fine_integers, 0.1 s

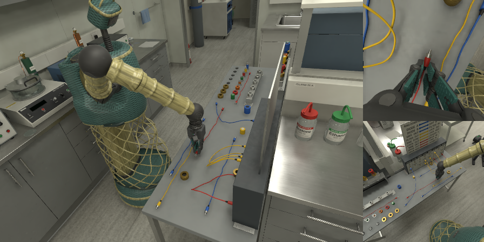R 655 -340 40, 0 -3 -100, -99 11 0, 11. Camera 915 -1163 875, -30 74 -60, 95 28 -12
65534,-34001,3979,20781,-23301,355,1146

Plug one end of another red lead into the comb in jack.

65854,-34983,8646,21786,-22381,361,0
